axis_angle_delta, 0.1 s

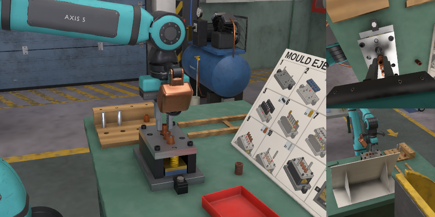R 386 11 111, 0 0 -100, 100 2 0, 16. Camera 171 -744 431, 26 91 -34, 96 -27 -1

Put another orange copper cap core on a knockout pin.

position: 0.1 0.0 -0.3; gripper: 0.0
